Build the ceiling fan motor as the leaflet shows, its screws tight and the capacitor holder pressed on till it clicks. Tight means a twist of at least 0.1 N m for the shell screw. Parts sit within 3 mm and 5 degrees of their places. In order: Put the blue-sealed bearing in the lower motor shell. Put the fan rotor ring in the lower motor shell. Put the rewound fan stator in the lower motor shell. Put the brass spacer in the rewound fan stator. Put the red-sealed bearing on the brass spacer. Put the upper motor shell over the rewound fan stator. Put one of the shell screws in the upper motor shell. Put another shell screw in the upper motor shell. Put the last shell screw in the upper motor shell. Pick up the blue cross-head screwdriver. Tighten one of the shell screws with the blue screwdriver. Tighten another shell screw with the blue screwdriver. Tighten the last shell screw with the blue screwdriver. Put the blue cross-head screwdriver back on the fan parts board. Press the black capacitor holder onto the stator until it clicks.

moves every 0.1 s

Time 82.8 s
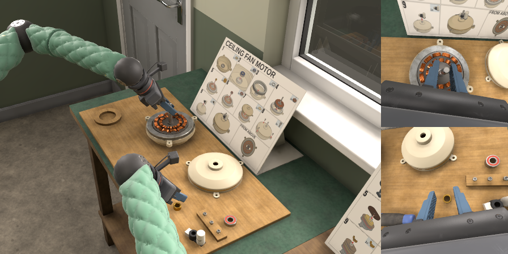C537 R489721466548577542566500425037e492670321 L482710553560578518530500404022e344670612

hold
hold
hold
L499499500
L499499501
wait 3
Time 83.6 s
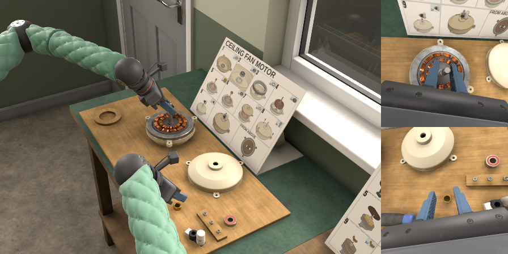C537 R489721466548577542566500425037e492670321 L482710553560578518530500404022e344670612

L499490500e502494499
L498480500
L498468500
L495462503500501499528
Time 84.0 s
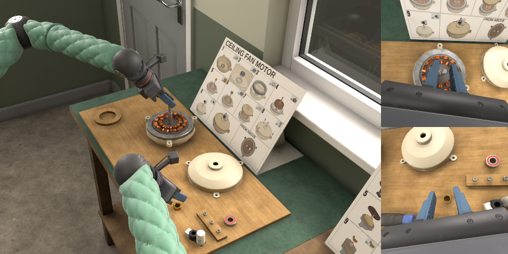C537 R489721466548577542566500425037e492670321 L482701553560578518529500404022e344666612

L483470515
L470483528501501498500e461501509
L463492535501502498500e451505510
L461496536500502498500
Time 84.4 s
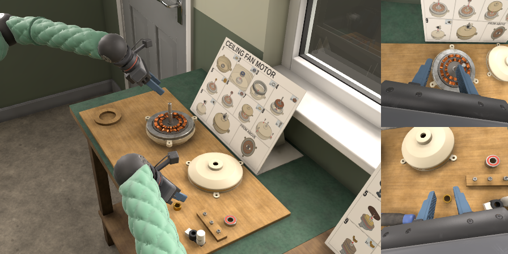C537 R489721466548577542566500425037e492670321 L470694565562576517527500404050e328665615

L463498536500501499500
L463498535500501499500
L463497535501502499500e451511502
L463497535501502498500e452509499
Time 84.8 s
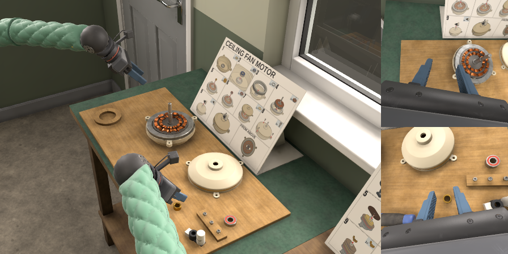C537 R489721466548577542566500425037e492670321 L456694579564575517525500403050e305670617

L463497535e451510498
L462497535500501499500e452511496
L462497535501501499500
L463497534501501498500
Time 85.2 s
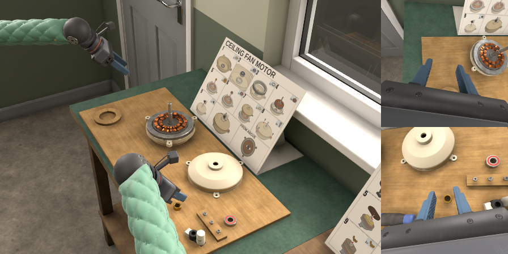C537 R489721466548577542566500425037e492670321 L438693596566573516523500403050e283674615

L466501531
L470506528500501499500
L481511518
L492514507
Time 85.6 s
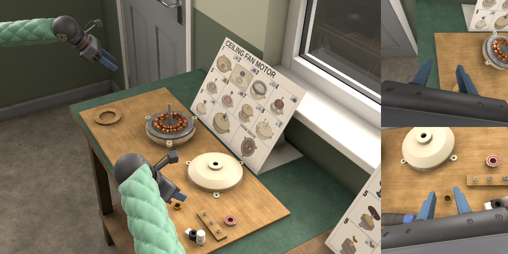C537 R489721466548577542566499425037e492670321 L428696606568572515522500402050e267679611

L498510501
hold
hold
hold
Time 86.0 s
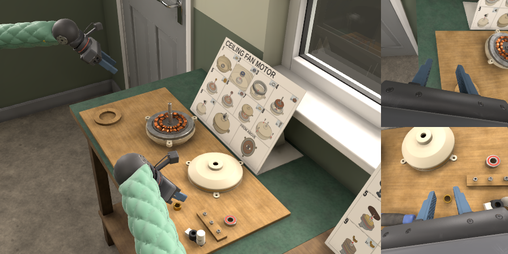C537 R489721466548577542566500425037e492670321 L427699607568572515522500402050e266680611

hold
L500498498
hold
L501498498
L500498498
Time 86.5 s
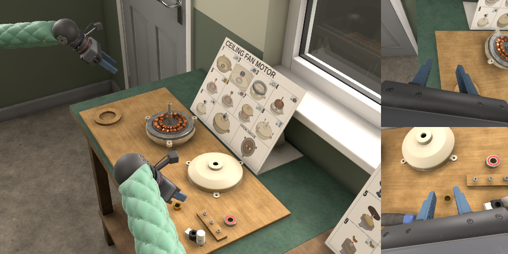C537 R489721466548577542566499425037e492670321 L427699606568572515522500402050e266680611

hold
hold
R500505499
R500511498
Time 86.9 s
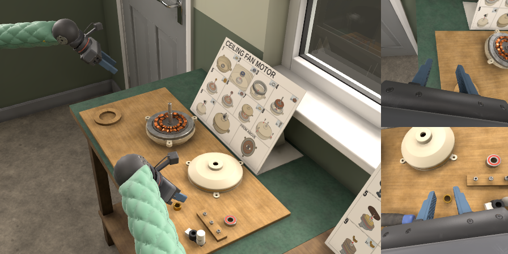C537 R489721467548577542566499425037e492671321 L427699606568572515522500402050e266680611

R500517498
R500519498
R499517499
R499512499
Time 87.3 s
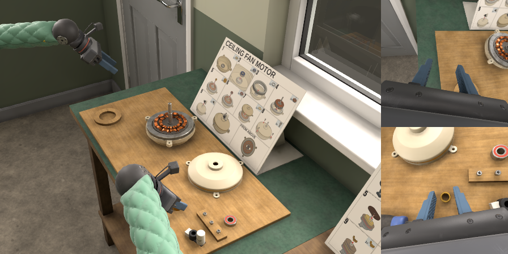C537 R489730466548577542566500425037e492675321 L427699606568572515522500402050e266680611

R499505499
hold
hold
R500499498500500500463
hold
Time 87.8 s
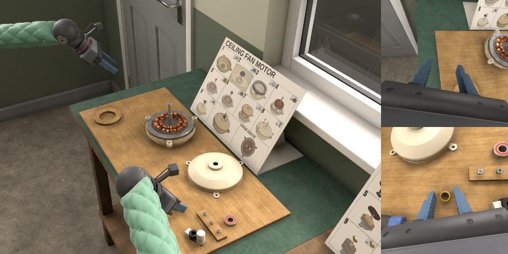C537 R489731466548577542566499425037e493676321 L427699606568572515522500402050e266680611

R500499499
Re501496504
Le504497501
hold
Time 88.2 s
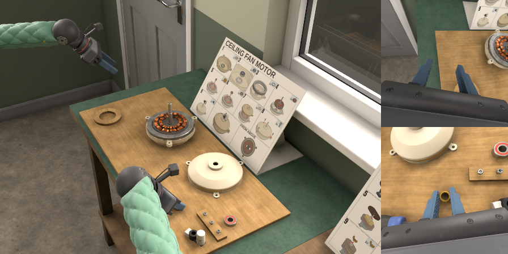C537 R489731466548577542566499425022e493675321 L427699606568572515522500402050e266680611

hold
hold
hold
R499490501500499500500
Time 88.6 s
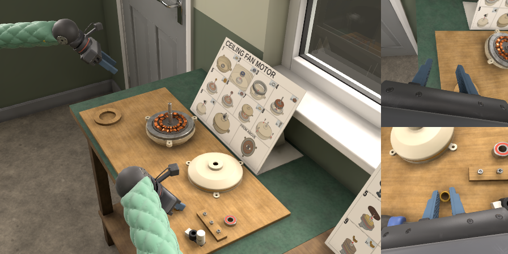C537 R489731466548577542566499425022e493674321 L427699606568572515522500402050e266679611

R499481505500497500500
R498476519500496500500
R496474534501495500500
R495475545500494500500e516485544
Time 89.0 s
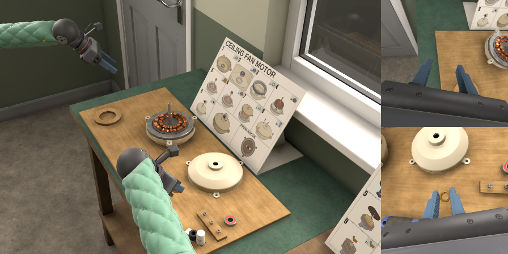C537 R488721477545577545571500430022e495670329 L427699606568572515522500402050e266679611

R494477548500494500500e515485548
R494477550501494500500e513487550
R495478549501494499500e510488550
R495478549501494499500e508488550
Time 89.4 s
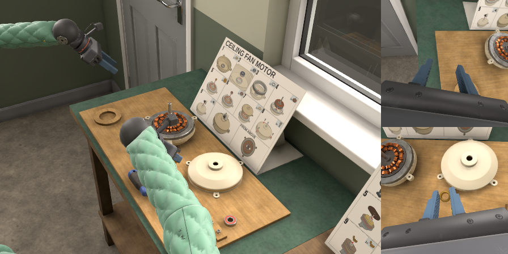C537 R486713496542577549576499436022e500663349 L427699606568572515522500402050e266679611

R494478548500494500500e506488550
R494478549500494500500e505490549
R495479548501494500500e503493547
R495479549501494500500e501492548
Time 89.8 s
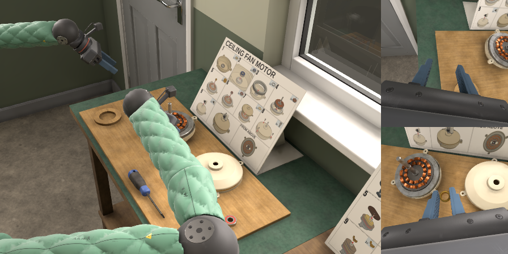C537 R484703521536577553583500444022e502658369 L427699606568572515522500402050e266679611

R494478548501495500500e499492548
R494478548501495500500e497493548
R495479549501494500500e496495548
R495481547501494500500e495496546
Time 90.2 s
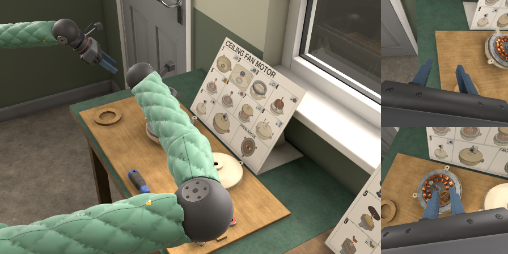C537 R481695543532577556587500451022e501653388 L427699606568572515522500402050e266679611

R494486544501494499500
R496500528
R498510513
R501509501
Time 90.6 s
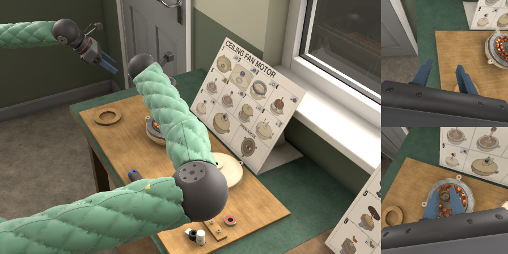C537 R480695553530576557589499454022e500654400 L427699606568572515522500402050e266679611

R500503498500499500500
hold
hold
R499503499
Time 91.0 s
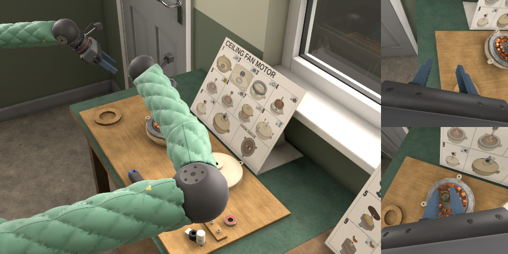C537 R480697553530576557589499455022e500654400 L427699606568572515522500402050e266679611

R499507498
R499509498500500501500
R500509499
R500513499
